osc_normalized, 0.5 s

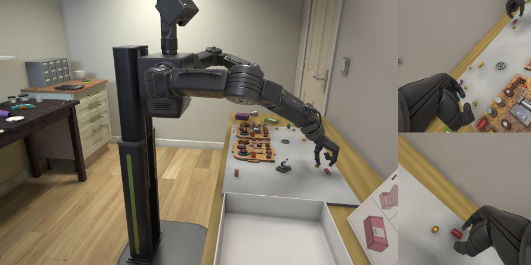R 650 -159 872, 0 0 -100, 100 0 0, 16, tips 12 19 105, 13 59 105, 5 36 62, -9 34 55, -18 32 50. L 481 282 949, 0 -1 -100, -99 17 0, 6, tips 15 -26 90, 15 -53 91, 5 -36 62, -9 -34 55, -19 -34 49. Base. Camera 348 -1101 1314, -15 93 -35, 99 16 0

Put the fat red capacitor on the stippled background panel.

[0.033, -0.021, -0.016, 0.005, 0.000, 0.038, 0.61, 0.000, 0.000, 0.000, 0.000, 0.000, 0.000, 0.000, 0.000, 0.000, 0.000, 0.000, 0.000, 0.000, 0.000, 0.000, 0.000, -0.002, 0.001, 0.000, 0.000, 0.000, 0.86, 0.000, 0.000, 0.000, 0.000, 0.000, 0.000, 0.000, 0.000, 0.000, 0.000, 0.000, 0.000, 0.000, 0.000, 0.000, 0.000, 0.000, 0.000]
